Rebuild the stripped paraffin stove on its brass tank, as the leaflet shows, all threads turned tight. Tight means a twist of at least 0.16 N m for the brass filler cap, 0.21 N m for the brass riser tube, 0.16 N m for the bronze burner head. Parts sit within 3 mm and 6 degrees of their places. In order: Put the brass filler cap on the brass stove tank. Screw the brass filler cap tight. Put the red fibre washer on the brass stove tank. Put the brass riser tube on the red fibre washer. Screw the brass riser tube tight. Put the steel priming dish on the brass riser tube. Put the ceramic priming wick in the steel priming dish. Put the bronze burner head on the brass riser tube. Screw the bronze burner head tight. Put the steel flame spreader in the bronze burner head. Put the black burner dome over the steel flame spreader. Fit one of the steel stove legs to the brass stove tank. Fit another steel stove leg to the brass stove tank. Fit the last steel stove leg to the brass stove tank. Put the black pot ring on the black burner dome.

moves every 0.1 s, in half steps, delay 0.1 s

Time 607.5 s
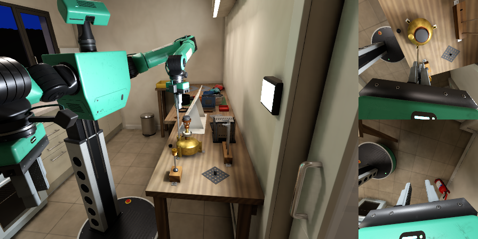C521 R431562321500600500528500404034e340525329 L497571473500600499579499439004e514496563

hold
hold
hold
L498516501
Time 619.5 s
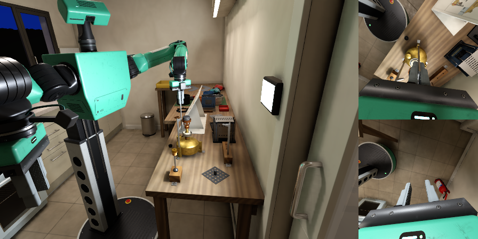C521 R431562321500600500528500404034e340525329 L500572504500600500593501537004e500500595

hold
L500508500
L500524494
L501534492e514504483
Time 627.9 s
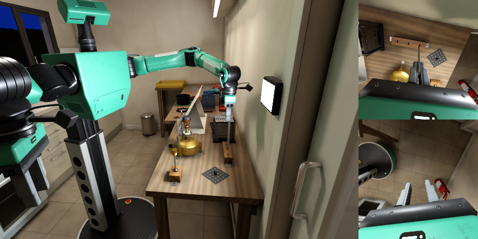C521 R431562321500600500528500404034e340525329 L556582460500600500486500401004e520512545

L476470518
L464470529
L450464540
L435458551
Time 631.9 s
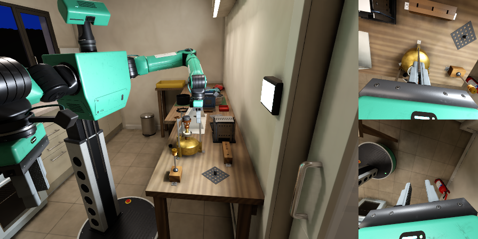C521 R431562321500600500528500404034e340526329 L523594484500600500486500401016e515514573

hold
hold
L498496504
L498476504
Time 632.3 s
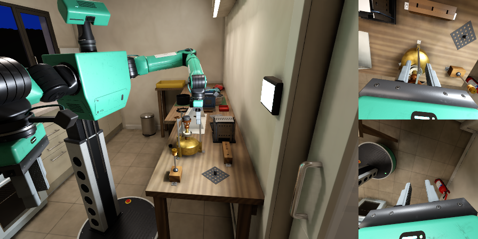C521 R431562321500600500528500404034e340526329 L523594484500600500486500401036e515514573

L500452503
L500436503e494466505
L498430504
L496432511
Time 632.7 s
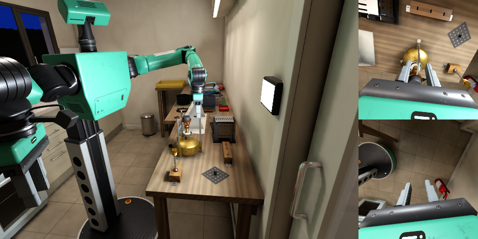C521 R431562321500600500528500404034e340526329 L523581484500600499486499401036e513508575

L494442524500498500500
L491460542500496500500
L490478562500494500500
L485494587500486500500
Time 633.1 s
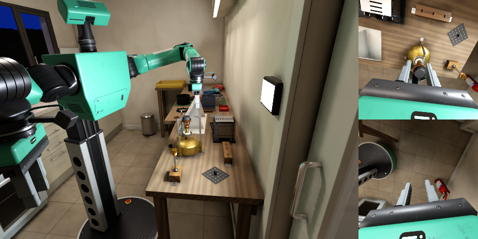C521 R431562320500600500528500404034e340526329 L522572492501600499488499401036e509505583

L481504606498478501500e445510595
L477510617498470501500
L476514619500462500500
L476516619501458502500
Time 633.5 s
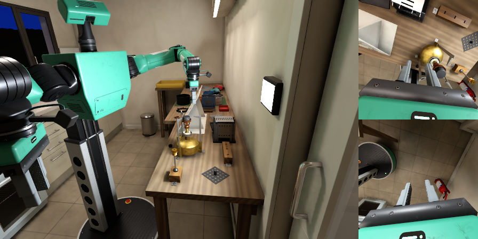C521 R431562321500600500528500404034e340526329 L517575516500600498510498401036e494510606

L479516616501456502500
L479516616503456500500
L477516617503456500500
L476516616500454500500
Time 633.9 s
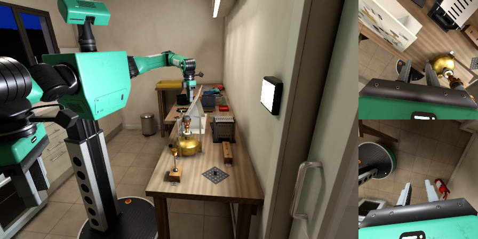C521 R431562321500600500528500404034e340525329 L513578541500600499542499409036e472519625

L478518615500454500500
L479524613501456502500
L479528613503456500500e388540536
L479532613502456499500e389544525
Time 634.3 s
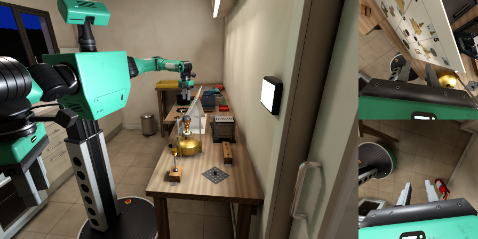C521 R431562321500600500528500404034e340525329 L508584566500600499570499429036e447528635

L479534611500456500500e394538518
L479536611500458500500e403526510
L479536613503458500500e409526505
L478536612503456500500e418522500
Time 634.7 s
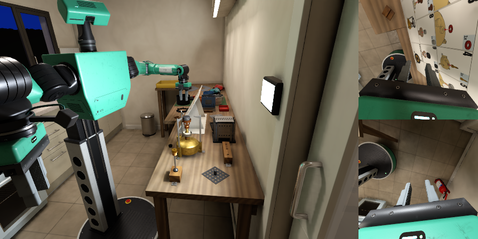C521 R431562321500600500528500404034e340525329 L504592590500600499589500455036e424536638

L479536611500456500500e428516496
L481536612500458500500e432514495
L479534613502458499500e445516492
L478536612502456499500e454512492
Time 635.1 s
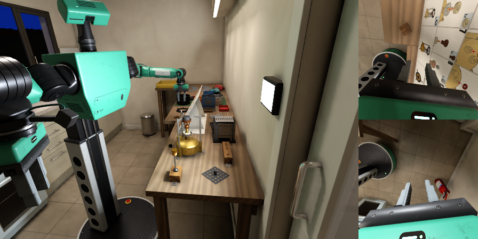C521 R431562321500600500528500404034e340525329 L499600614500600499599500486036e409539637

L479536611502456499500e462510493
L479534611503458500500e471510494
L479534613500458500500e479510494
L477538615500460500500e488512495
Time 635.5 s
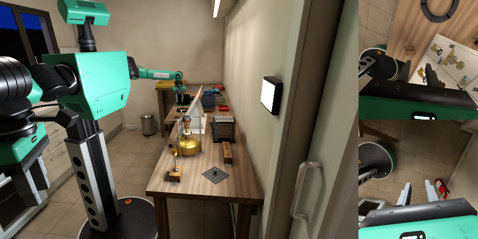C521 R431562321500600500528500404034e340525329 L495608638500600499598500519036e403542635

L477540615502464499500e497512497
L479544611503472500500e507512499
L480548605502478499500e517514501
L485548584502488499500e518514500
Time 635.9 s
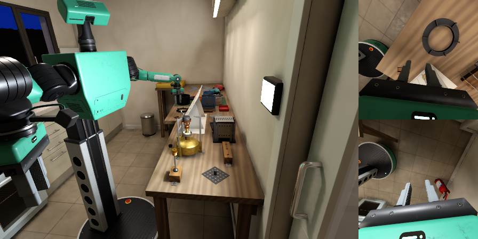C521 R431562321500600500528500404034e340525329 L490616659500600499592500539036e403544635

L490544559502496499500e518512500
L496534530e517510501
L498524510e508508501
L500510500
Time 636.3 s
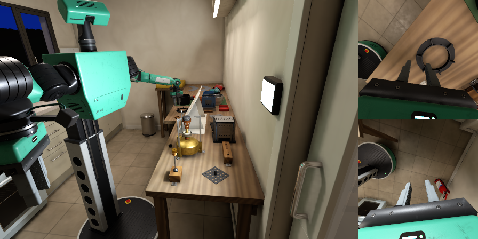C521 R431562321500600500528500404034e340525329 L489626670500600499590500543036e407547635

hold
L499498498
hold
hold
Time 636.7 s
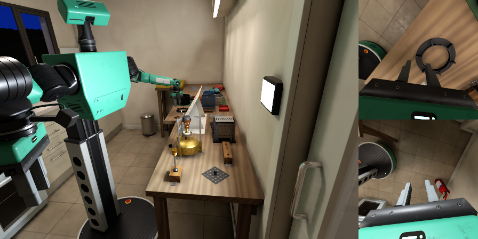C521 R431562321500600500528500404034e340525329 L489626670501600500591500542036e407547635

hold
L497500500
L497500497
hold
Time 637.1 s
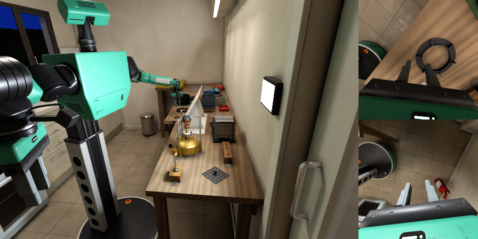C521 R431562321500600500528500404034e340525329 L489627670501600500591500542036e407547635

hold
hold
L498520504
L499542508
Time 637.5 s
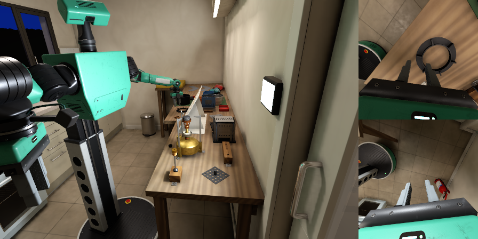C521 R431562321500600500528500404034e340525329 L489628670500600500591500542036e407547635

L499550508e519520497
L500548506e519522497
L498538501e514516498
L500522500e510510499
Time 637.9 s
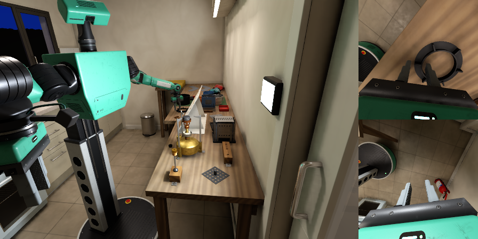C521 R431562321500600500528500404034e340525329 L489639671500600500591500542036e411551634

L497508500e506506500
L497502500e500502500
Le500502500
hold
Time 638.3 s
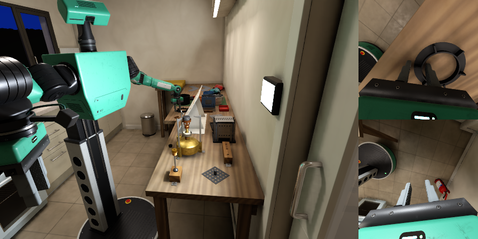C521 R431562321500600500528500404034e340525329 L489640671500600500591500542036e411552634

L497498500500502500464
hold
L497498500500500500500
hold
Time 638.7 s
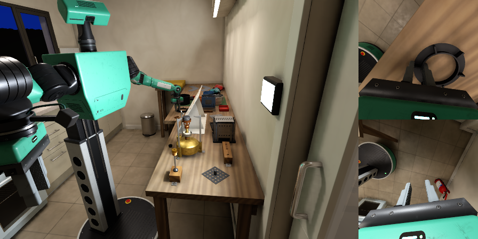C521 R431562321500600500528500404034e340525329 L489640671500600500591500542020e411552634

L499494498
L500474494
L504446489
L506414474e478472506
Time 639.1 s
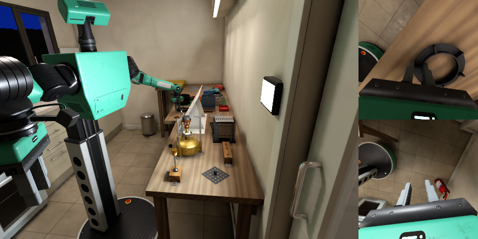C521 R431562321500600500528500404034e340525329 L489637671500600500591500542020e410550634

L510390460e471470504
L514378449e477470504
L517376440e484474503
L519382430e493476504
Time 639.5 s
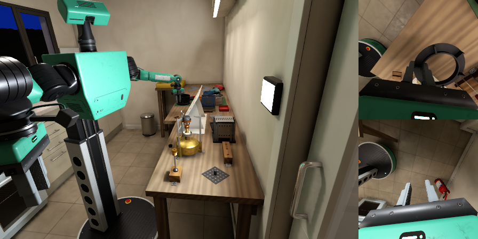C521 R431562321500600500528500404034e340525329 L493610660500600500591500542020e404543635

L522392418e501478504
L524402405e508488503
L524408397e520492504
L523416393500502500500e529488506
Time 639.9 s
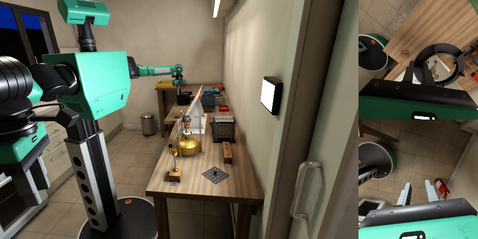C521 R431562321500600500528500404034e340525329 L498589640500600500591500542020e406539636

R497500500 L522422388e532474509
L521426384e540464510
L520430380e550458509
L516442375e559458507
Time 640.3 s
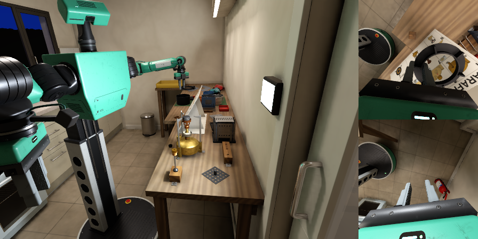C521 R431562321500600500528500404034e340525329 L503573616500600501591500541020e414532638

L514454369497502500500e565474505
L513468365e581486499
L511480363499502498500e587486496
L506490363e597486490
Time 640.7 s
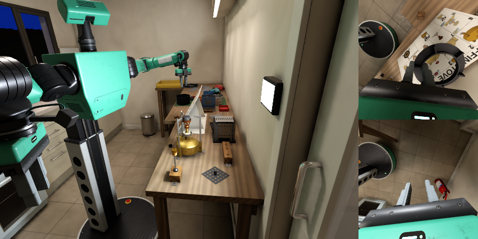C521 R431562321500600500528500404034e340525329 L506566587500600500592500540020e431527638

L503494363e606484482
L499496361
L497496359499502498500
L493498361
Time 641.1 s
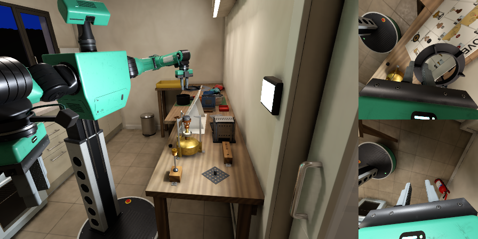C521 R431562321500600500528500404034e340525329 L507565557500600501592500539020e455523633

L489500362
L486500361
L482500363499502498500e630476412
L479502362e625472397
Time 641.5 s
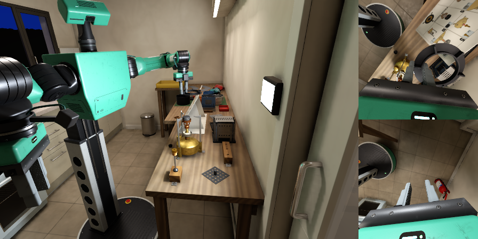C521 R431562321500600500528500404034e340525329 L504566531500600501592500539020e476520622

L477504364e619478381
L472506363497502500500e609484372
L470506367e594482364
L470508380
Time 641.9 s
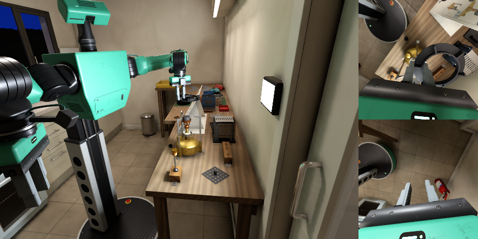C521 R431562321500600500528500404034e340525329 L499567498500600500593500537020e506514590

L474512396
L481522429
L489530462
L495530488
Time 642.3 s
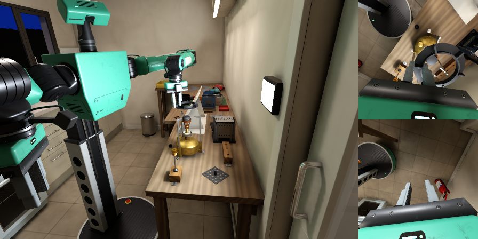C521 R431562320500600500528500404034e340526329 L494572481500600500593500537020e515516572

L500524500
L500512503
hold
hold
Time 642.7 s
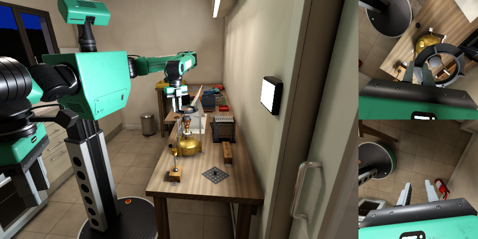C521 R431562321500600500528500404034e340526329 L494576481500600500593500537020e516518571

hold
hold
hold
L500498506
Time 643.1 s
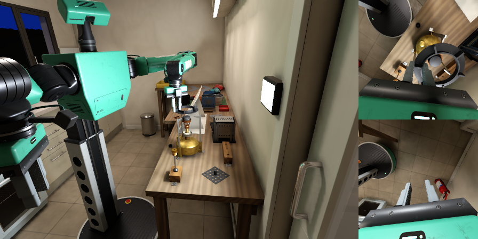C521 R431562321500600500528500404034e340526329 L494576481500600500593500537020e516518571

L500496506
hold
L498498504
hold
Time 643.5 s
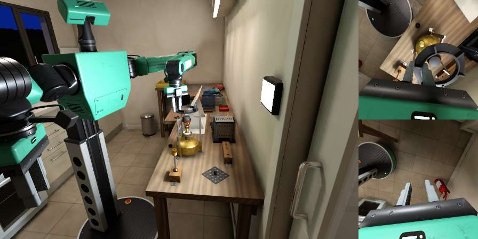C521 R431562321500600500528500404034e340526329 L495576481500600500593500537020e515518572

hold
L500510503
L500520503502498499500
L498522504500496500500
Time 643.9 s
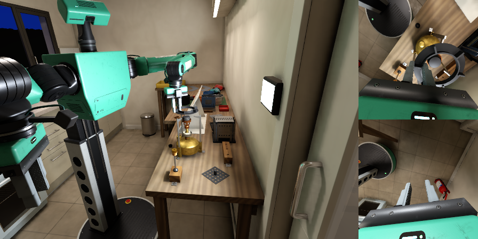C521 R431562321500600500528500404034e340526329 L495578481500600500593500538020e516519572

L498520501
L497516503
L498512504
L500510503
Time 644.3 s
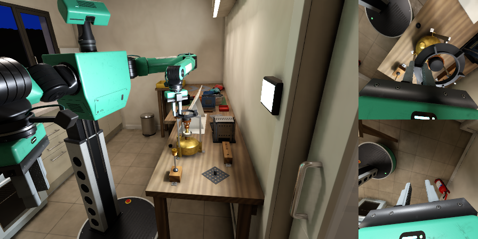C521 R431562321500600500528500404034e340526329 L494582481499600500592501539020e516521572

L500508503
L500504503
hold
hold
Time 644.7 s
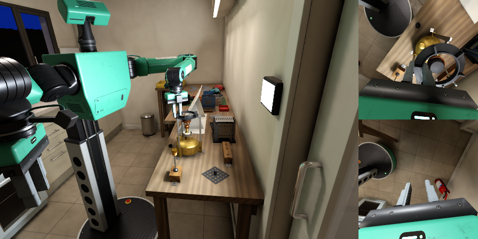C521 R431562321500600500528500404034e340526329 L495584481500600500592500539020e516522572

L497500503500500500513
hold
hold
hold
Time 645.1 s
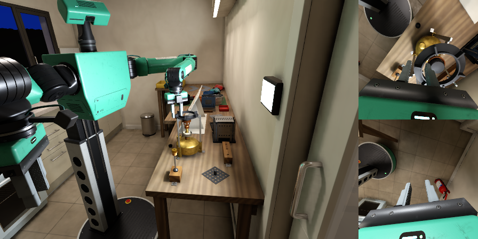C521 R431562321500600500528500404034e340526329 L495584481500600500592500539033e516522571

L500488503e500488500
L500468503
L497456503
L493454504
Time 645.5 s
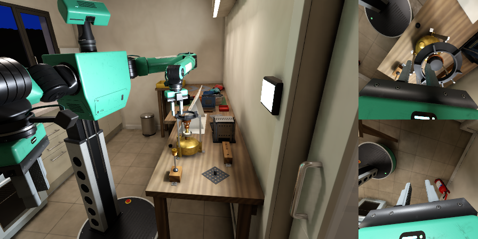C521 R431562321500600500528500404034e340526329 L494578481500600500592500539033e516519572

L485448505
L477440504
L473436502
L474442504
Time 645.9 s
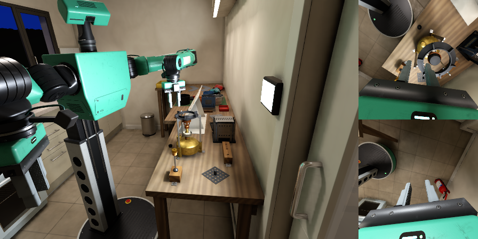C521 R431562321500600500528500404034e340526329 L490566482500600500592500539033e515513571

L478454506
L485470505e498476494
L490484504
hold
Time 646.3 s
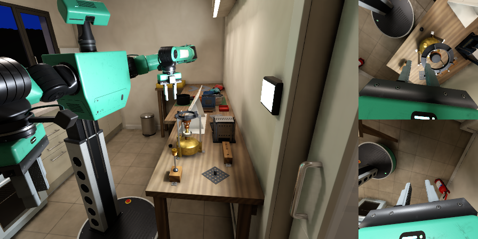C521 R431562321500600500528500404034e340525329 L487559482500600500592500539033e515508570

L498498504
hold
hold
hold
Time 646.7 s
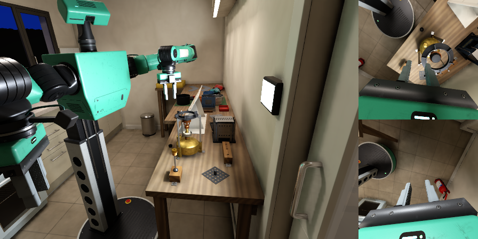C521 R431562321500600500528500404034e340525329 L487559482500600500592500539033e515508570

hold
hold
hold
hold
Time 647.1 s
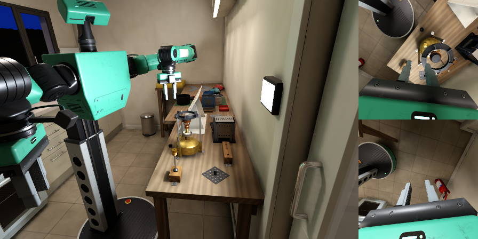C521 R431562321500600500528500404034e340525329 L487559482500600500592500539033e515508570

hold
hold
hold
hold
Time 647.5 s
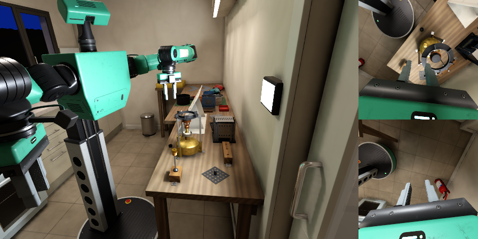C521 R431562321500600500528500404034e340525329 L487559482500600500592500539033e515508570

hold
hold
hold
hold
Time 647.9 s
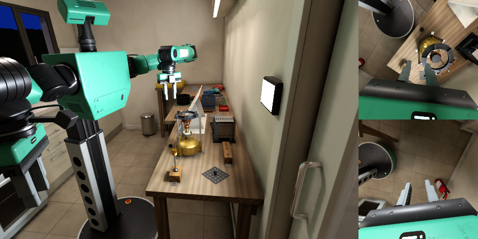C521 R431562321500600500528500404034e340525329 L487559482500600500592500539033e515508570

done
